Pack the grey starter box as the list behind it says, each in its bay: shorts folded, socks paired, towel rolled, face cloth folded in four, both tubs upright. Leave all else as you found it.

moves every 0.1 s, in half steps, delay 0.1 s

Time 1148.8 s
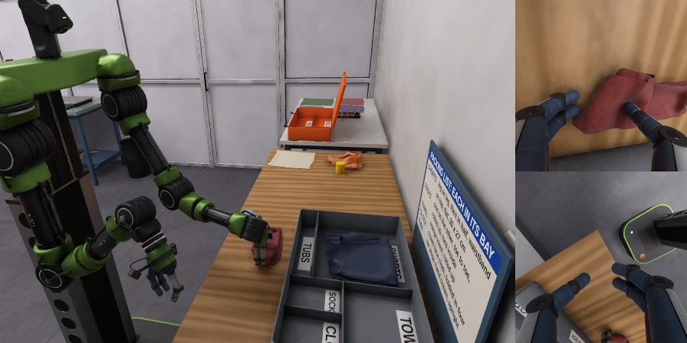C525 R434665417500600500422500562030t500476645i512523647m488523646e351659440 L497706503505597525519474595057t500538645i512464647m488464647e420645520

L499500506508500499500t500495500i500505500m500505500
L499500508508500499500t500495500i500505500m500505500
L499500508508500499500t500495500i500506500m500505500
L499500508508500497500t500495500i500506500m500505500
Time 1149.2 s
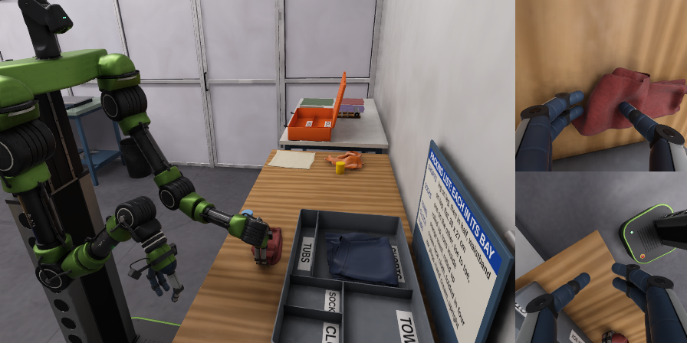C525 R434665417500600500422500562030t500476645i512523647m488523646e351659440 L497706504506595530518469593046t500532645i512469647m488469647e420644519

L499500508508500497500t500495500i500506500m500505500
L499500508508500499500t500495500i500506500m500505500
L499500508508500499500t500495500i500506500m500505500
L499502508508500499500t500495500i500506500m500505500
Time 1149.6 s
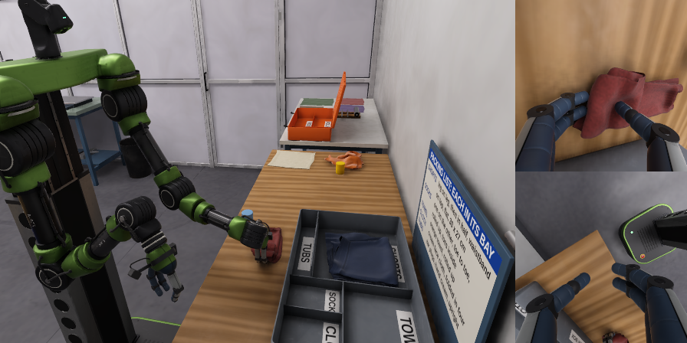C525 R434665417500600500422500562030t500476645i512523647m488523646e351659440 L498706506507594535518465592034t500527645i512476647m488474647e421644518

L499502508508500499500t500495500i500506500m500505500
L501500508508500499500t500495500i500506500m500505500
L501500508508500497500t500495500i500506500m500505500
L501500508508500497500t500495500i500506500m500506500
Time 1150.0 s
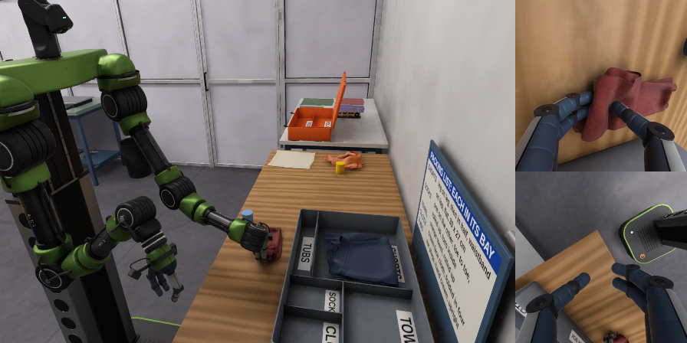C525 R434665417500600500422500562030t500476645i512523647m488523646e351659440 L498707507508592539517460590023t500521646i512483647m488479647e421643517

L499500508508500499500t500495500i500506500m500506500
L499500508508500499500t500495500i500507500m500506500
L499500506506500499500t500495500i500507500m500506500
L499502506t500494499i500507499m500506499
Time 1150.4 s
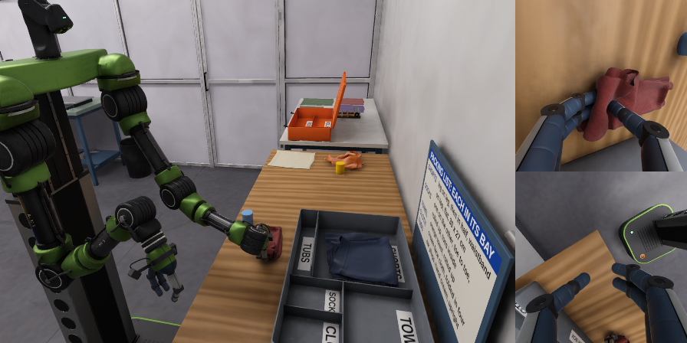C525 R434665417500600500422500562030t500476645i512523647m488523646e351659440 L498707508508590544517456588013t500517646i512489648m488485647e422643517

L499500504t500494499i500507499m500506499
Lt500494499i500507499m500506499
Lt500499499i500507499m500506499
Li500507499m500506500
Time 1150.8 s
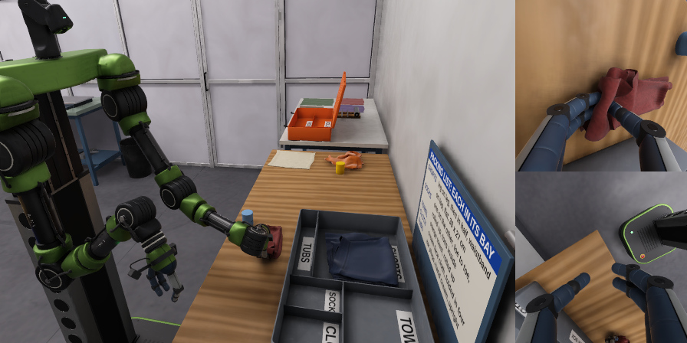C525 R434665417500600500422500562030t500476645i512523647m488523646e351659440 L498707509509589544517455588007t500515646i512493648m488489647e422642517

Lt500499499m500506499
Li500506499m500506500
Lt500498499m500507499
Lm500507499
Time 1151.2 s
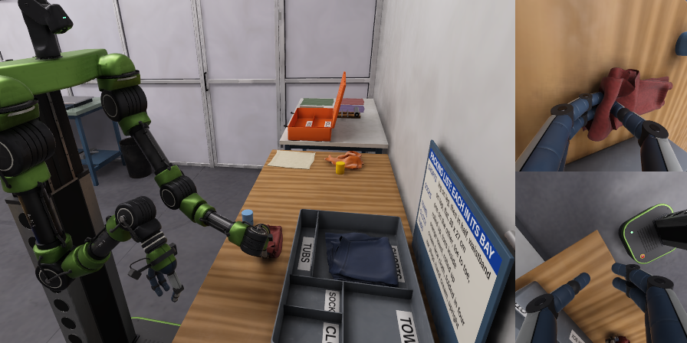C525 R434665417500600500422500562030t500476645i512523647m488523646e351659440 L498707509509589544517455588007t500518646i512496648m488492648e422643517

Li500504498m500504498
L499500504t500487495i500510495m500509495
Lt500478491i500517491m500516492
Lt500472486i500522488m500520489
hold
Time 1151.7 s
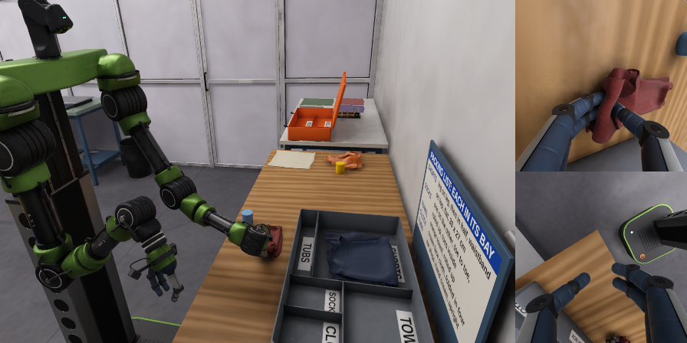C525 R434665417500600500422500562030t500476645i512523647m488523646e351659440 L498707509509589544517455588003t500517645i512498647m488495646e422643517

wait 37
L498496502496500501500
L499494506490500502500
L500488510480500503500
L500486512472500504500
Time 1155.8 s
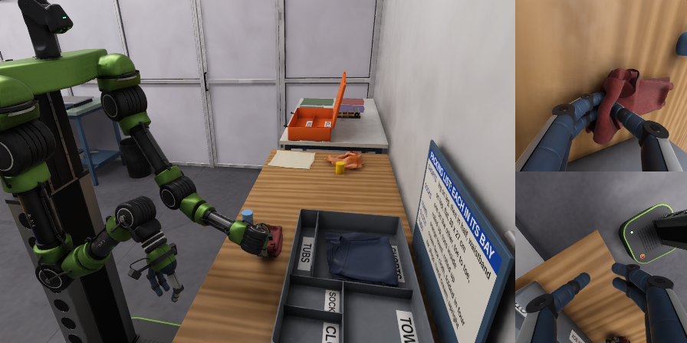C525 R434665417500600500421500562030t500476645i512523647m488523646e351659440 L498706509508591541517458589003t500516645i512498647m488496646e421644519

L500484514466500505500
L500482516465500508500
L501482518463500508500
L502480516461500508500
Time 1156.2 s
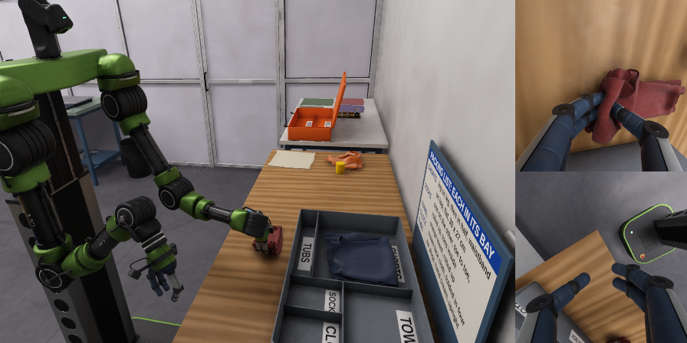C525 R434665417500600500421500562030t500476645i512523647m488523646e351659440 L499704511504598521518478596003t500516645i512497648m488495646e418648526

L503482518461500508500
L503484520461500508500
L502488524461500508500
L502488526460500506500
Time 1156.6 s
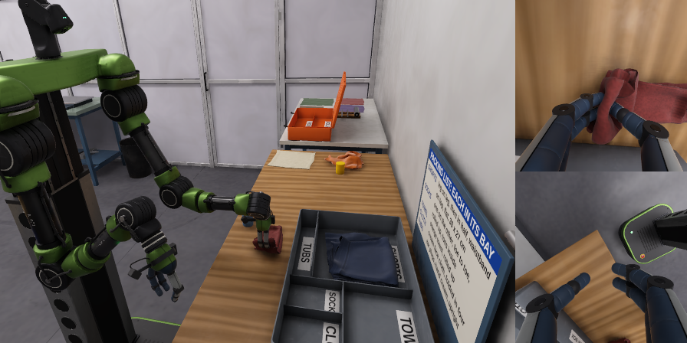C525 R434665417500600500422500562030t500476645i512523647m488523646e351659440 L499701514499600497519503598002t500516645i512497648m488495646e416650532

L502488526460500506500i500522487
L502488526460500506500
L502488526461500508500
L504490526461500508500
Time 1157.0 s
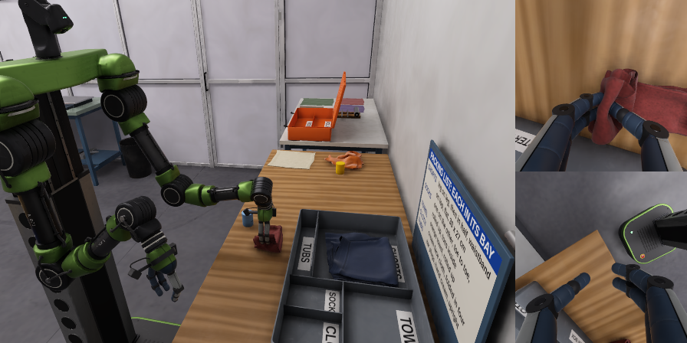C525 R434665417500600500422500562030t500476645i512523647m488523646e351659440 L500699518495596473518527594002t500515645i512497648m488495646e416651538

L504494528461500508500
L505496530460500506500
L503502532460500506500
L503506534461500508500t500476488
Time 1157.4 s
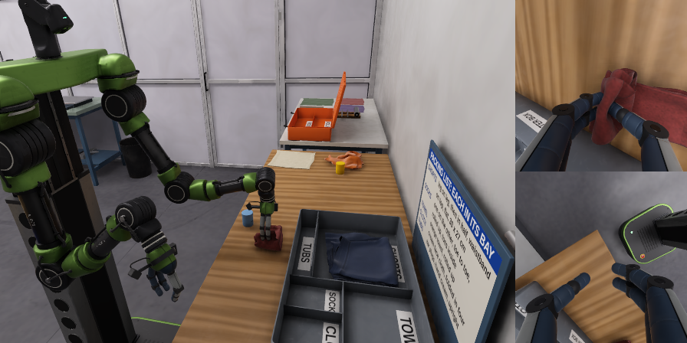C525 R434665417500600500421500562030t500476645i512523647m488523646e351659440 L501698522490586451516550585002t500515644i512497648m488495647e418651544

L506510536463500508500
L506510536463500508500
L503510534464500506500
L503508530466500505500
